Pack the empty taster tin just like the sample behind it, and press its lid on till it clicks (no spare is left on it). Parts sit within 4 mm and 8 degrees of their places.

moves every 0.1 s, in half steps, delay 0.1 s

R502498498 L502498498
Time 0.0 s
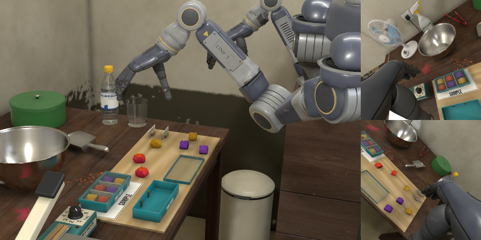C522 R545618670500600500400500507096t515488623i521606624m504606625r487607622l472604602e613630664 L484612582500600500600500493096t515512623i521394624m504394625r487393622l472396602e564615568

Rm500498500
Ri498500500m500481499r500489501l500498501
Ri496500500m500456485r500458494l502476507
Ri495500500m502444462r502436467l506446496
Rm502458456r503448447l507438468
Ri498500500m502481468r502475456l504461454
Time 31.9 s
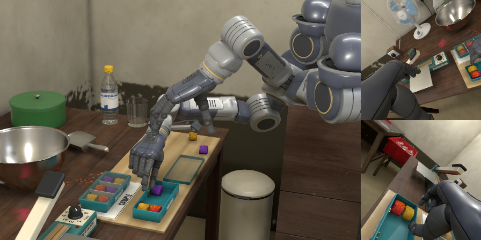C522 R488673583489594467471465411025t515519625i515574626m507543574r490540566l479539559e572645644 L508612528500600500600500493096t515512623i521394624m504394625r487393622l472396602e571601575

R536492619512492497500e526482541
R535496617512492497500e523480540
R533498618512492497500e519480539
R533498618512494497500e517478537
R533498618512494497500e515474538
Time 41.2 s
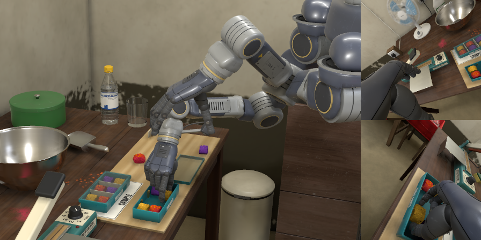C522 R498686587500600500469500405025t516519625i515574625m507545563r489543556l478542551e572645645 L508612528500600500600500493096t515512623i521394624m504394625r487393622l472396602e571601575

R502496500514500497500m500498507r500498504l501498504
R504492501537500490500m499500506r500498507l501498506
R505488503550500484500t500501500m499501504
R506488507554500484500m500501503r500499505l501500504e411448498
R504490509544500488500l501500502e431456493
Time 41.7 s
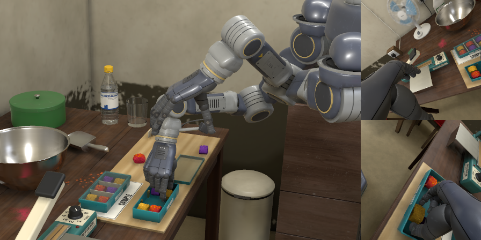C522 R499684589509596527471529409025t516519625i515574625m506543573r490540564l478539558e557636646 L508612528500600500600500493096t515512623i521394624m504394625r487393622l472396602e571601575

R504494509525500494500e464476494
R503490505510500498500m500500501l500500501
R502478500
R501466496496500501500
R501462496487500505500
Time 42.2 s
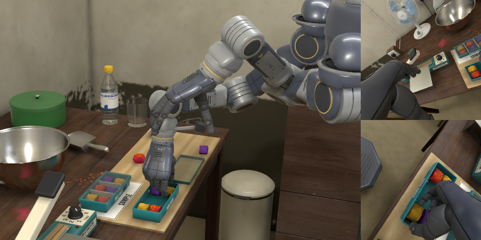C522 R499680591513589543472545415024t516520625i515574625m506543574r490540566l478539560e551632645 L508612528500600500600500493096t515512623i521394624m504394625r487393622l472396602e571601575

R494466518483510508500
R480472554486526509500
R465480582488540511500
R461488597489552513500e550510530
R460494602489560515500e554514522
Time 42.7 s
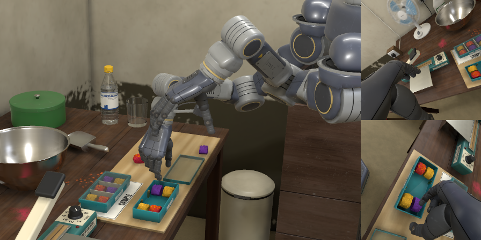C522 R494673603513595528450531419024t516520625i515574625m506543574r490540566l478539560e562635652 L508612528500600500600500493096t515512623i521394624m504394625r487393622l472396602e571601575

R458498602489562517500e550518513
R459502600488562517500e545518506
R459504600488560517500
R463508597489560517500
R465514590489562517500
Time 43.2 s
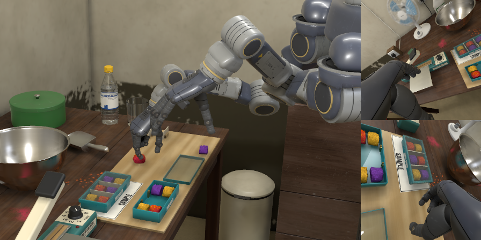C522 R482673631509599509409512459024t516520625i515574625m506543574r490540566l478539560e574640654 L508612528500600500600500493096t515512623i521394624m504394625r487393622l472396602e571601575

R471518572489554515500
R481520552492542512500
R488516529497526507500
R496506509499510504500
R500500500500502502500
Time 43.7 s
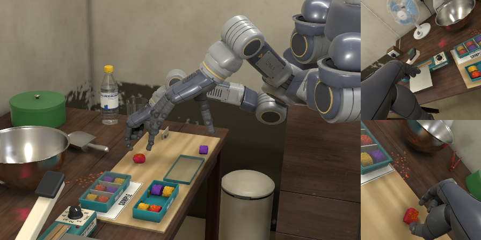C522 R476678647501600500400501497024t516520625i515574625m506543574r490540566l478539560e577643650 L508612528500600500600500493096t515512623i521394624m504394625r487393622l472396602e571601575

hold
hold
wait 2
R501496496
hold
hold
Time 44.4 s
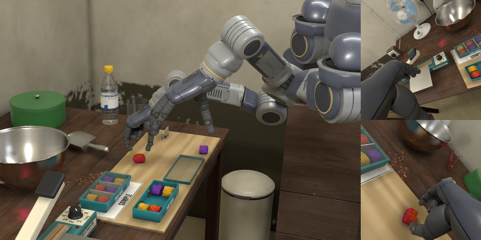C522 R476678647500600500400500497024t516520625i515574625m506543574r490540566l478539560e577643650 L508612528500600500600500493096t515512623i521394624m504394625r487393622l472396602e571601575

hold
R503518497t500495500i500505500
R503536497
R502536498
R502526498i500502500e502500500
R502516498
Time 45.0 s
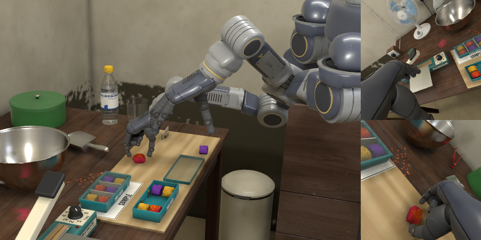C522 R476685646500600500400500497031t516515625i515579625m506543574r490540566l478539560e579645648 L508612528500600500600500493096t515512623i521394624m504394625r487393622l472396602e571601575

R502508500
R502504500
hold
hold
hold
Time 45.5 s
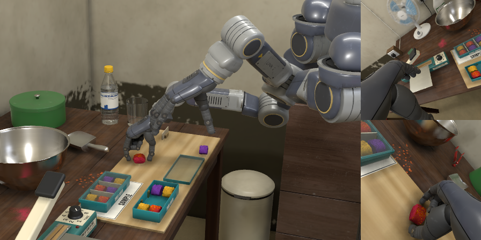C522 R476687647500600500400500497032t516515625i515579625m506543574r490540566l478539560e579645648 L508612528500600500600500493096t515512623i521394624m504394625r487393622l472396602e571601575

Rt500506500i500492500
Ri500489500
Ri500495500
Rt500505500i500495500
Rt499501500i500498500
Rt500505499i501493499m500500499r500500499l501500499
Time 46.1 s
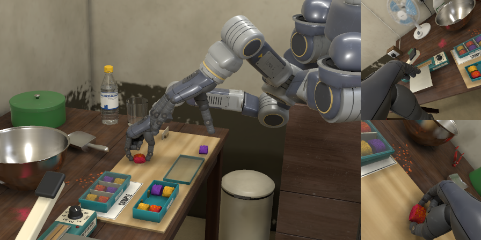C522 R476687647500600500400500497022t515521625i515571626m506543574r490540566l478539560e579645648 L508612528500600500600500493096t515512623i521394624m504394625r487393622l472396602e571601575

Rt500509498i501489498m500500497r500500497l501500497
Rt501511497i501488497
R502492498m500500497r500500497l501500497
R502482498t501513498i501487497m500500497r500500497l501500497
R502472498t501513498m500500497
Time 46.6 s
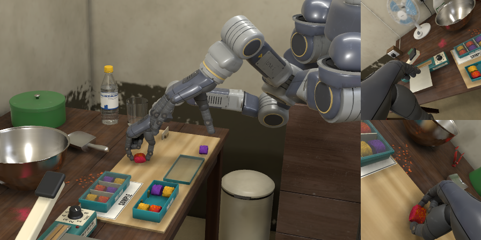C522 R476685646500600500400500497020t515521624i515569625m507543570r490540562l479539556e579645648 L508612528500600500600500493096t515512623i521394624m504394625r487393622l472396602e571601575

R502466498m500500497r500500497l500500498
R507462478500490500500m500500497r500501497l500500498
R515462439500474500500
R520468407500458500500m500500497r500501498l500501498
R522478388500446500500e487492505
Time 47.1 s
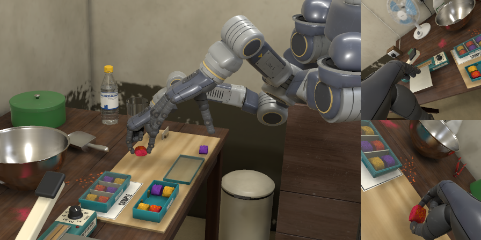C522 R478676635500600500402500479020t515521624i514569625m507544566r490540558l479539553e578644649 L508612528500600500600500493096t515512623i521394624m504394625r487393622l472396602e571601575

R522486382500438500500
R525490384500436500500m500501498r500501499l500501499
R525494384500436500500
R523498384500438498500
R523502388500438498500m500501499r500501499l500501499
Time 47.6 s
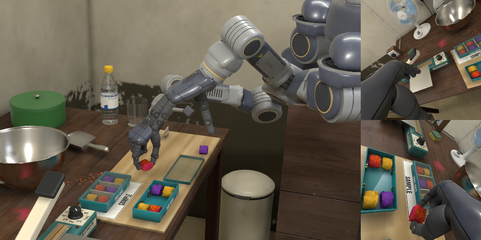C522 R484674603500600501431501428021t515521624i514569625m507544563r490541557l478541551e570641649 L508612528500600500600500493096t515512623i521394624m504394625r487393622l472396602e571601575

R522506392498438500500e444480490
R520508407498444500500
R515510431500458500500
R509508459500474500500
R506504482
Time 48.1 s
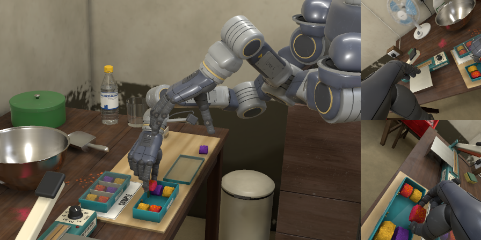C522 R488677582500600501470501405021t515521624i514569625m507545562r490542556l478542551e558637646 L508612528500600500600500493096t515512623i521394624m504394625r487393622l472396602e571601575

R503498495498498500500
R502498500
hold
R502508500
R502524500500500502500
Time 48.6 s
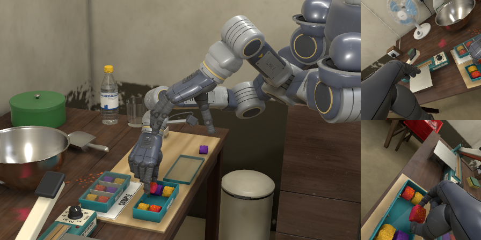C522 R488678581500600500471500404021t515521624i514569625m507545562r490542556l478542551e558638645 L508612528500600500600500493096t515512623i521394624m504394625r487393622l472396602e571601575

R502532498501500504500
R502530498
R504526499
R502518500
R502508498t499512497r499501499
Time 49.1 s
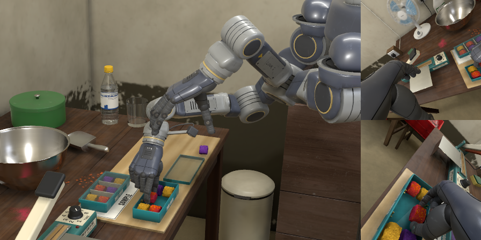C522 R488685581499600500471500404021t515521624i514569625m507545562r490542556l478542551e560640643 L508612528500600500600500493096t515512623i521394624m504394625r487393622l472396602e571601575

hold
hold
hold
R502498500t501506499i501494499
Rt501500500i500501500
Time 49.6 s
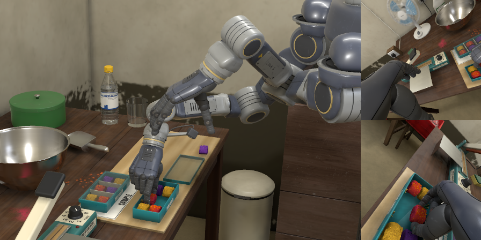C522 R488686581498600500471500404021t514521624i514569625m507545562r489543556l478542551e561640643 L508612528500600500600500493096t515512623i521394624m504394625r487393622l472396602e571601575

Rt500499500i500502500
R502496498t500497500i500503500
Rt500498500i500501500
hold
R502492500t500501500i500502500m500499505r500499502l500499501
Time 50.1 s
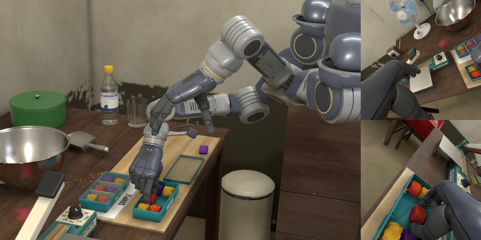C522 R488685581498600500471500404026t514518624i514572626m507545562r489543556l478542551e560640643 L508612528500600500600500493096t515512623i521394624m504394625r487393622l472396602e571601575

R502480500m500499506r500498506l501498505
R502468498t501502500m500500506r500499504l501498504
R502460498m500500506r500499507l501499506e486484511
R511464520i501500500m500499505
R529474557500498500500m500499505r500499505l500499504
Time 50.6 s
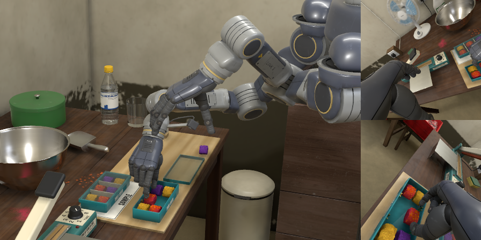C522 R488678583498600501471500404024t515520624i515574626m507544572r490541563l478540557e560638646 L508612528500600500600500493096t515512623i521394624m504394625r487393622l472396602e571601575

R542482587500496500500m499500502r500500502l500500502
R548488602500494498500m500500501
R551494605500494498500r500500501l501500501e563502533
R551496605502494500500e561498531
R551498605502494498500e557496526
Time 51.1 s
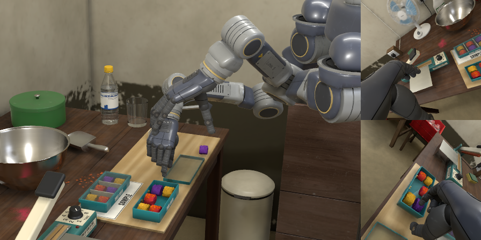C522 R501675610498600500475500403024t515520624i515574626m507544574r490540566l479539560e577640654 L508612528500600500600500493096t515512623i521394624m504394625r487393622l472396602e571601575

R551498605500494498500e552496521
R549500608500494498500e548492520
R551502607502494498500e542488521
R551502605502494498500e538484522
R549504606e534482521
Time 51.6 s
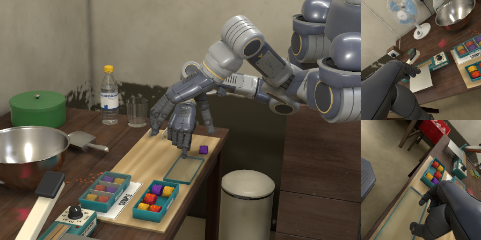C522 R515675639499600500480500402024t515520624i515574626m507544574r490540566l479539560e591638660 L508612528500600500600500493096t515512623i521394624m504394625r487393622l472396602e571601575

R548504602502496500500e528480522
R547508596502494500500
R539510581500494498500
R530510561500496498500
R519508537
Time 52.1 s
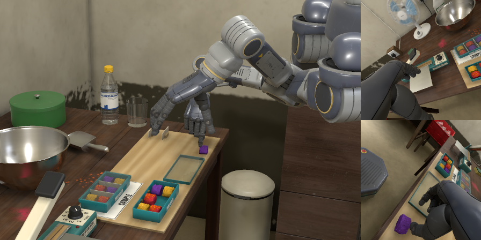C522 R526678663500600499484499401024t515520624i515574626m507544574r490540566l479539560e597633664 L508612528500600500600500493096t515512623i521394624m504394625r487393622l472396602e571601575

R509504514
hold
R502498498
hold
R502508498t500494500i500505500
R502528498502498500500
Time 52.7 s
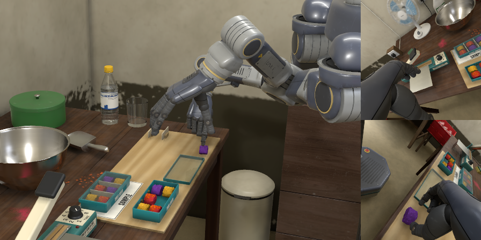C522 R527678666500600500485500401024t515520624i515574626m507544574r490540566l479539560e597633664 L508612528500600500600500493096t515512623i521394624m504394625r487393622l472396602e571601575

R502536498
R500532498
R502522498
R502512498
R502504498
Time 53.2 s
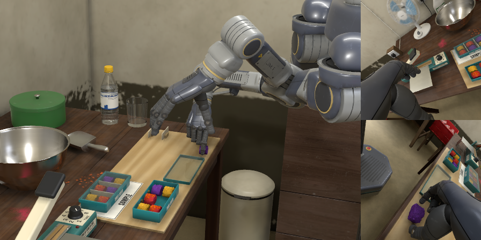C522 R527686666500600500486500401032t515515624i515579626m507544574r490540566l479539560e596635663 L508612528500600500600500493096t515512623i521394624m504394625r487393622l472396602e571601575

hold
hold
Rt500505500i500496500
Rt500507501i500492500
Rt500505500i500495499r500500499l500500499
Rt500502500i500497500r501500500l500500499
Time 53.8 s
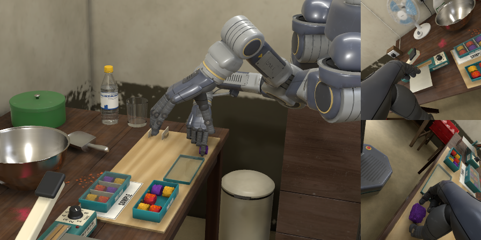C522 R527687666500600500485500401025t515519625i515574626m507544574r490540566l479539560e596635663 L508612528500600500600500493096t515512623i521394624m504394625r487393622l472396602e571601575

Rt500504500i500496500l500501500
Rl500500501
Rt500504500
Ri500497499r499500500
Rt501507498i501492498m500500498r499500498l500500498
Rt501511497i501488497m500500497r500500497l501500497
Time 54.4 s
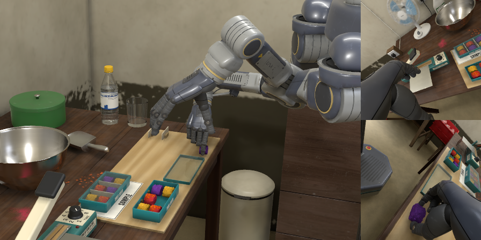C522 R527687666500600500485500401021t515522625i515571625m507543574r490540566l479539560e596635663 L508612528500600500600500493096t515512623i521394624m504394625r487393622l472396602e571601575

Rm500500497r500500497
R502490498t500511498m500500497r500500497l501501497
R502478498m500500497r500500497e502490510
R502468500m500500497r500500497l500500498
R500462492m500500497r500500497l500500498
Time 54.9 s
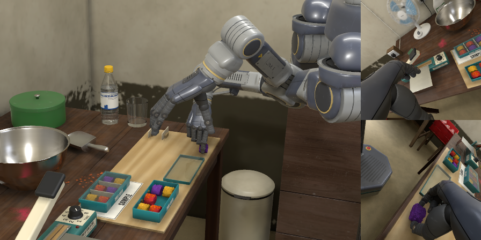C522 R527684666500600501486501401020t515522624i515570625m507544569r490540561l479540556e597634664 L508612528500600500600500493096t515512623i521394624m504394625r487393622l472396602e571601575

R488464458
R474468424500504500500t501511498m500500497r500501497l500501498
R467476399
R465482391500506500500m500500497l500501498e481518480
R464488389498506500500e477516481
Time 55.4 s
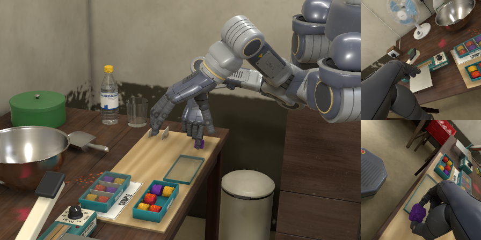C522 R521676648500600501483501401020t515522624i515570625m507544565r490541558l479541553e594637660 L508612528500600500600500493096t515512623i521394624m504394625r487393622l472396602e571601575

R464492389498506500500m500501498r499501499l500501498e471516480
R464494387500506500500e464516479
R464494387500506502500e460514478
R462496390500506502500r500501499e454510480
R462498390498506500500e450506479
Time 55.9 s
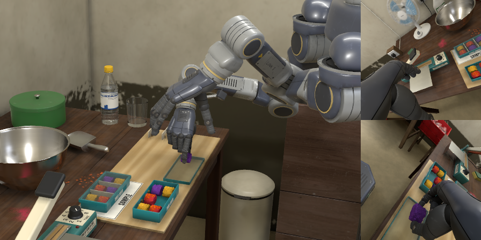C522 R510674618500600501478501403020t515522624i515570625m507545563r490542557l478542551e583641655 L508612528500600500600500493096t515512623i521394624m504394625r487393622l472396602e571601575

R464500387498506500500e446504478
R464502389500506502500
R466506395500506502500
R468506405
R474508424500504502500
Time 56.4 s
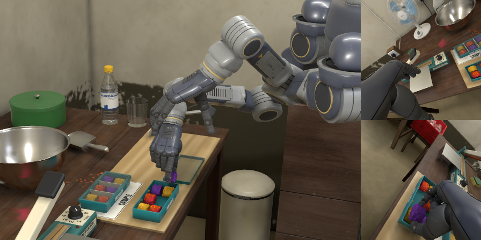C522 R500675588501600500473501404020t515522624i515570625m507545563r490542556l478542551e568641648 L508612528500600500600500493096t515512623i521394624m504394625r487393622l472396602e571601575

R482508447500504502500
R492506473
hold
hold
R502498500
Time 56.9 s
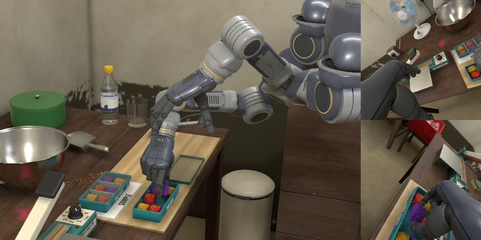C522 R496677579500600501471501404020t515522624i515570625m507545563r490542556l478542551e564641645 L508612528500600500600500493096t515512623i521394624m504394625r487393622l472396602e571601575

hold
hold
R502516500500502502500
R502532500501502504500e514508499
R504534499
R502528500
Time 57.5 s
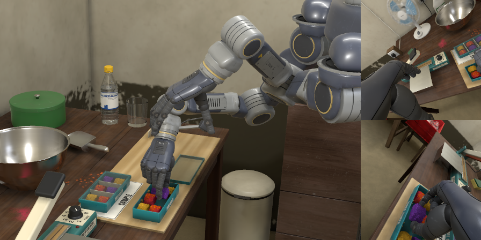C522 R496681579499600501470501405020t515522624i515570625m507545563r490542556l478542551e566643644 L508612528500600500600500493096t515512623i521394624m504394625r487393622l472396602e571601575

R502520500
R502514498
hold
hold
hold
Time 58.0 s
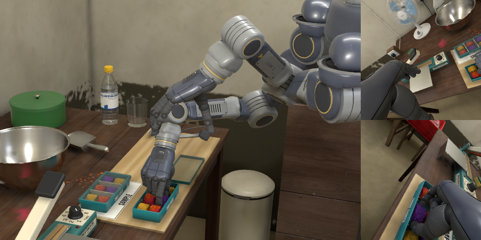C522 R496686579499600501470500405020t515522624i515570625m507545563r490542556l478542551e567643643 L508612528500600500600500493096t515512623i521394624m504394625r487393622l472396602e571601575

Rt500506499i501494499
R502498500t499500500i500499500
Rt500498500i500502500
hold
hold
hold
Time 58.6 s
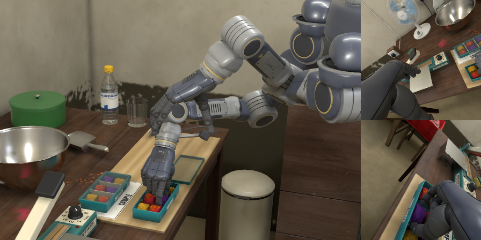C522 R496686579499600501470500405023t515520624i515572625m507545563r490542556l478542551e567643644 L508612528500600500600500493096t515512623i521394624m504394625r487393622l472396602e571601575

R502490498
R502478498i500501500m500499505r500500503l500499504
R502468500m500498507r500499504l500499503
R502462500m500499509r500498507l501498506
R501464522502508500500r500499504l500500503
